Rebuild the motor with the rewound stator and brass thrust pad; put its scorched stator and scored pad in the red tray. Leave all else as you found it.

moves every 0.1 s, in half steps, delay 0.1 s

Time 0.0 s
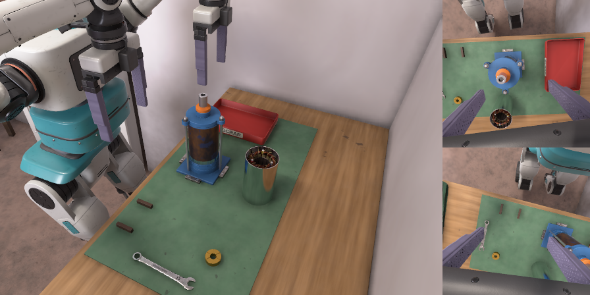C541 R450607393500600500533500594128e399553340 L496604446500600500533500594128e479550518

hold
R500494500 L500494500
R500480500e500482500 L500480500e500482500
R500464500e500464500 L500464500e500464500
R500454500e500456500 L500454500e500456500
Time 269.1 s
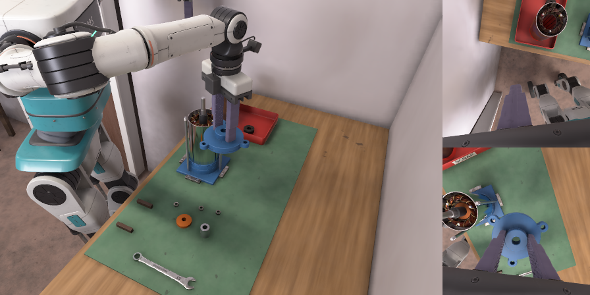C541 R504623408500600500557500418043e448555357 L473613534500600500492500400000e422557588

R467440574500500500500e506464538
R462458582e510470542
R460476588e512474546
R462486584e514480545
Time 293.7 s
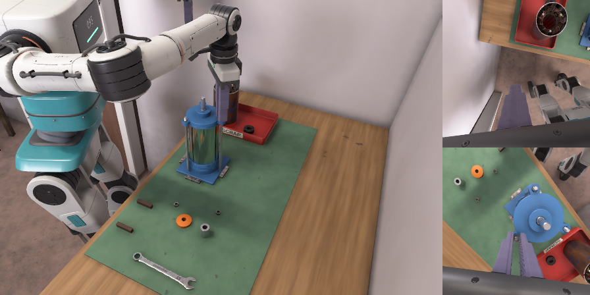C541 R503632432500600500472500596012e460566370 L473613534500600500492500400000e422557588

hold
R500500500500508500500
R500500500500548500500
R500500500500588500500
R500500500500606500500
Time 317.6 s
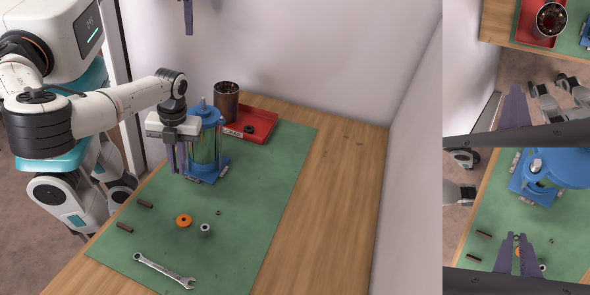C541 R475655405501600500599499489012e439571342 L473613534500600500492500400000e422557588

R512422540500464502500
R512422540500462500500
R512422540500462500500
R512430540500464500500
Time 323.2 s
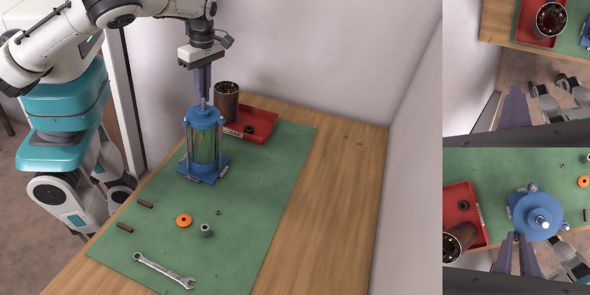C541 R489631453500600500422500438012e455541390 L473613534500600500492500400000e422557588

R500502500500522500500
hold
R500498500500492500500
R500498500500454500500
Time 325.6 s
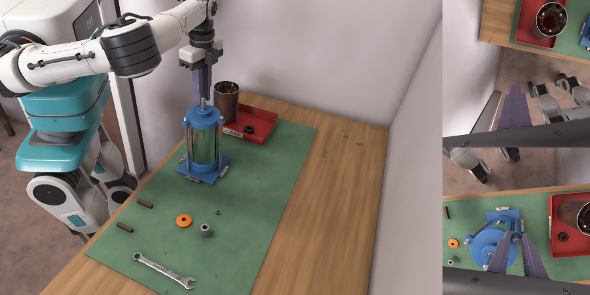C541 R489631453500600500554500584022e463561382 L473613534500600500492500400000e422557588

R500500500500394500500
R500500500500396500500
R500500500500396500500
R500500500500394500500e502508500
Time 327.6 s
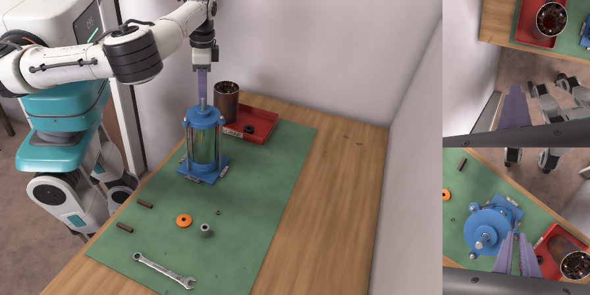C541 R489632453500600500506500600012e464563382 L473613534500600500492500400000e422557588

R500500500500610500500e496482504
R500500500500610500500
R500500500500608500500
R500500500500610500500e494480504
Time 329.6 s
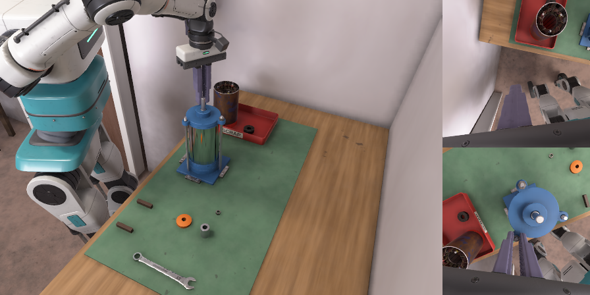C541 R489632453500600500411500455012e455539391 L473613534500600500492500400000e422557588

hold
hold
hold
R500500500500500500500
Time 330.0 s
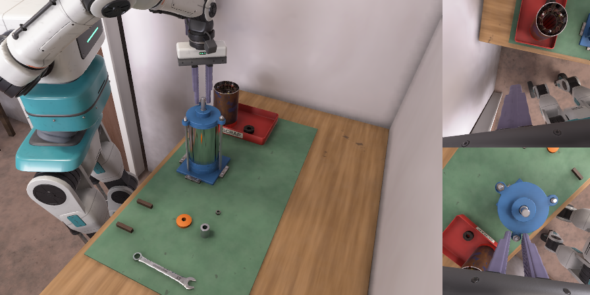C541 R489632453500600500402500482022e454538392 L473613534500600500492500400000e422557588

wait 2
R500500500500454500500
R500500500500410500500
R500500500500396500500
R500500500500396500500
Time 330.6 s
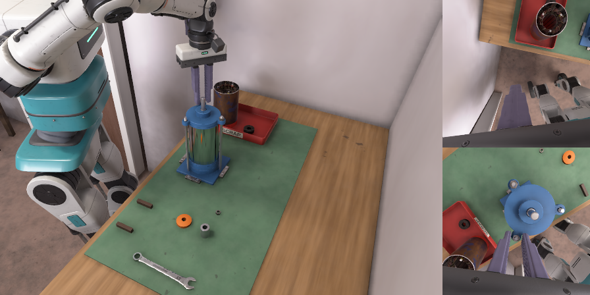C541 R489632453500600500413500451022e455540390 L473613534500600500492500400000e422557588

R500500500500394500500e510522490
R500500500500394500500
R500500500500394500500
R500500500500394500500
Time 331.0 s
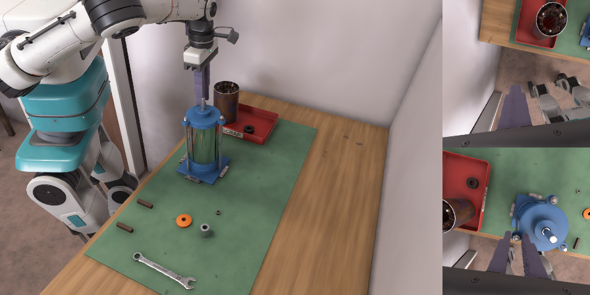C541 R489632453500600500475500403022e458546387 L473613534500600500492500400000e422557588

R500500500500396500500
R500500500500396500500
R500502500500394500500e508518494
R500502500500394500500
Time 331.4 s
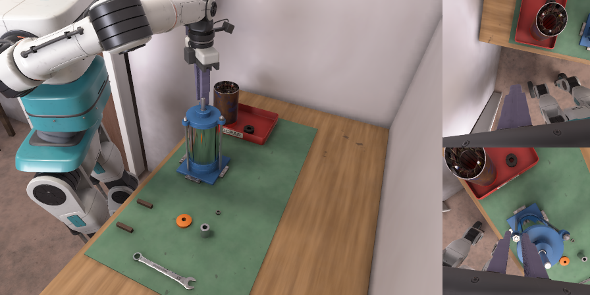C541 R489632453500600500552500415022e460551385 L473613534500600500492500400000e422557588

R500500500500394500500
R500500500500394500500
R500500500500396500500
R500500500500396500500e504514498
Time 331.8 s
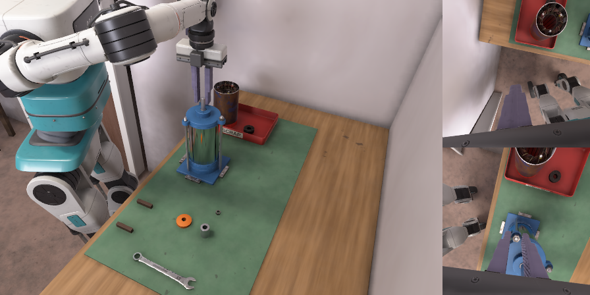C541 R489632453500600500598500479022e462556383 L473613534500600500492500400000e422557588

R500500500500394500500
R500500500500394500500
R500500500500394500500
R500500500500394500500e504512500
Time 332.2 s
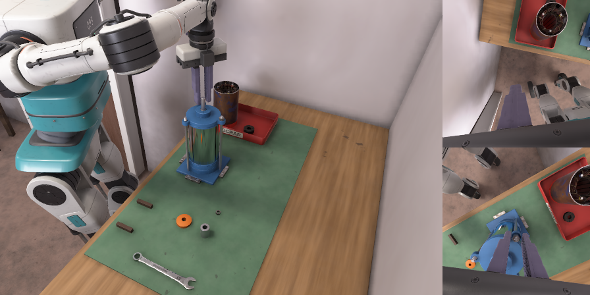C541 R489632453500600500583500556022e463560382 L473613534500600500492500400000e422557588

R500500500498396500500
R500500500498396500500
R500500500500394500500
R500502498500394500500
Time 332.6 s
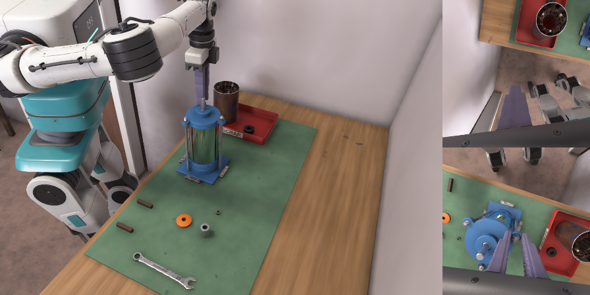C541 R489632453500600500518500598022e464563382 L473613534500600500492500400000e422557588

R500500500500394500500e502508500
R500500500500402500500
R500500500500440500500
R500500500500478500500
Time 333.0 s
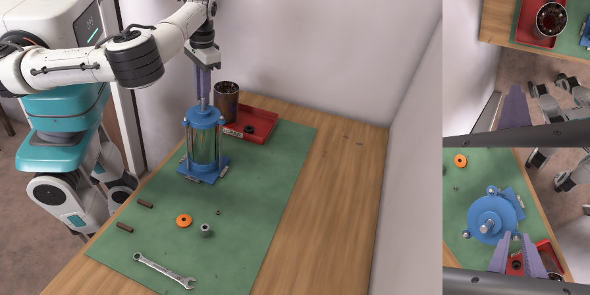C541 R489632453500600500443500582022e464566382 L473613534500600500492500400000e422557588

hold
R500500500500500500478
hold
hold
hold
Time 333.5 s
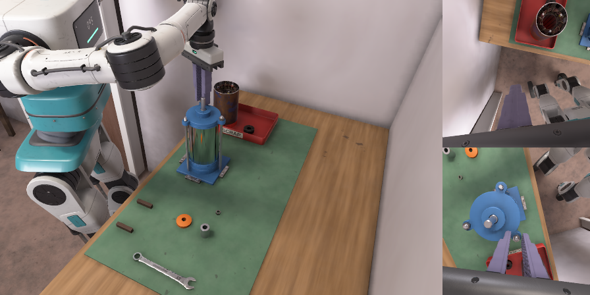C541 R489632453500600500435500576022e464566382 L473613534500600500492500400000e422557588

hold
R500500500
R500500500500508500500
R500500500500548500500
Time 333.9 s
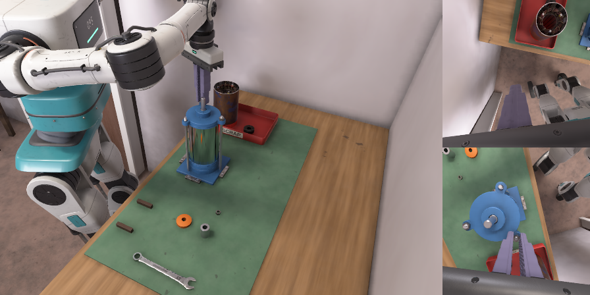C541 R489632453500600500436500577012e464566382 L473613534500600500492500400000e422557588

R500500500500588500500
R500500500500606500500e496482502
R500500500500610500500
R500500500500610500500
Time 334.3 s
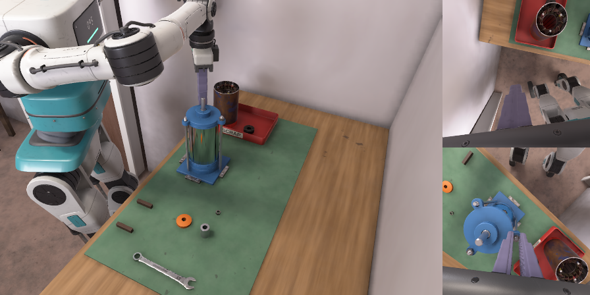C541 R489632453500600500496500600012e464564382 L473613534500600500492500400000e422557588

R500500500500610500500
R500500500500610500500
R500500500500610500500e494478502
R500500500500610500500
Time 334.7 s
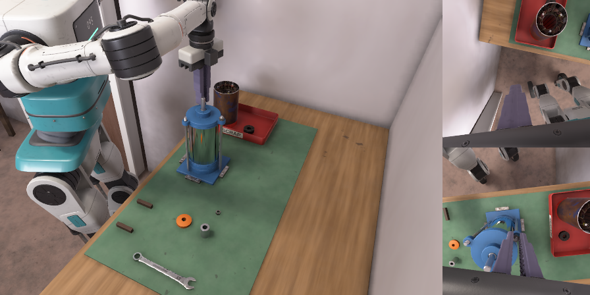C541 R489632453500600500571500570012e463561382 L473613534500600500492500400000e422557588

R500500500500610500500
R500500500500610500500
R500500500500608500500
R500500500500608500500e492476506
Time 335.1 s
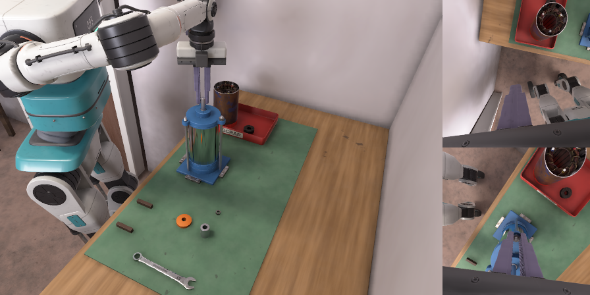C541 R489632453500600500600500494012e462557383 L473613534500600500492500400000e422557588

R500500500500610500500
R500500500500610500500
R500500500500610500500
R500500500500610500500
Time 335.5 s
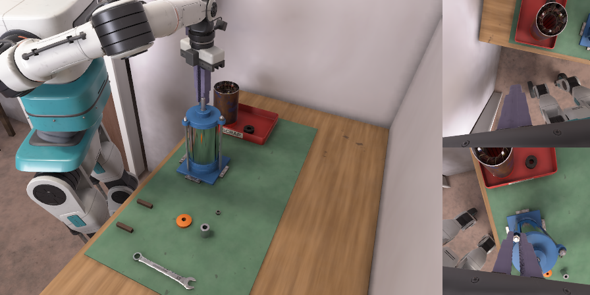C541 R489632453500600500562500422012e461553384 L473613534500600500492500400000e422557588

R500500500500610500500e489470513
R500500500500610500500
R500500500500610500500
R500500500500610500500
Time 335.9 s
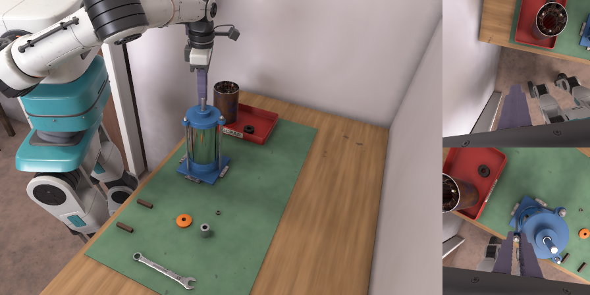C541 R489632453500600500483500401012e458547386 L473613534500600500492500400000e422557588

R500500500498610500500
R500500500500610500500
R500500500500602500510
R500500500500562500500
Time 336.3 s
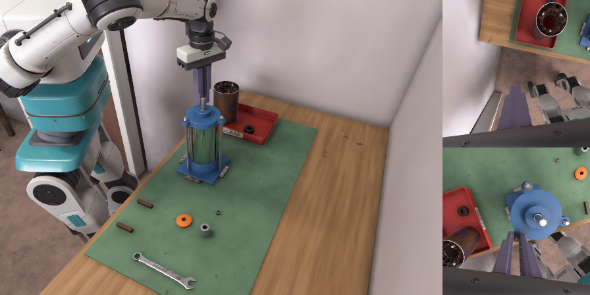C541 R489632453500600500416500446012e456542389 L473613534500600500492500400000e422557588

R500500500500522500500
hold
hold
hold
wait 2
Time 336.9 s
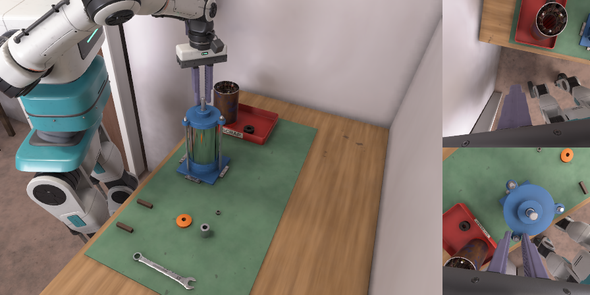C541 R489632453500600500407500462022e455540390 L473613534500600500492500400000e422557588

R500500500500454500500
R500500500500410500500e510518490
R500500500500396500500
R500500500500394500500
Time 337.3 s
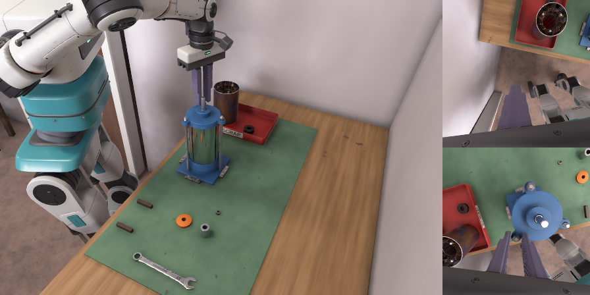C541 R489632453500600500432500427022e456542389 L473613534500600500492500400000e422557588

R500500500500394500500
R500500500500394500500
R500500500500394500500
R500500500500396500500e508518492
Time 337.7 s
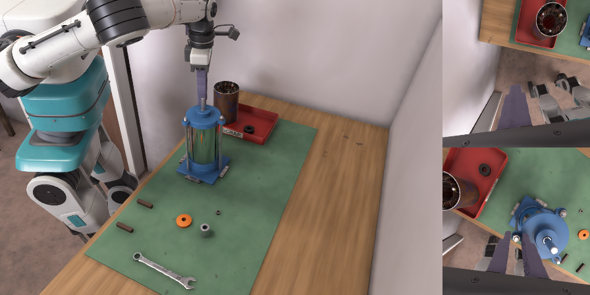C541 R489632453500600500506500400022e459548386 L473613534500600500492500400000e422557588

R500500500500396500500
R500500500500394500500
R500502500500394500500
R500502500500394500500
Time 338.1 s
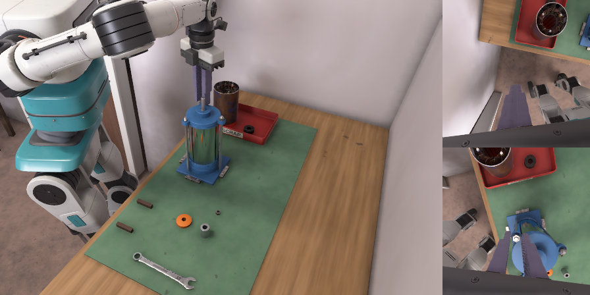C541 R489632453500600500576500435022e461553384 L473613534500600500492500400000e422557588

R500500500500394500500e504514496
R500500500500396500500
R500500500500396500500
R500500500500394500500
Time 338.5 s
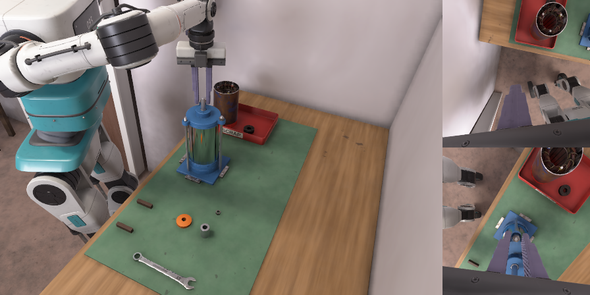C541 R489632453500600500600500509022e462557383 L473613534500600500492500400000e422557588

R500500500500394500500
R500500500500394502500e504512500
R500500500500394500500
R500500500500394500500
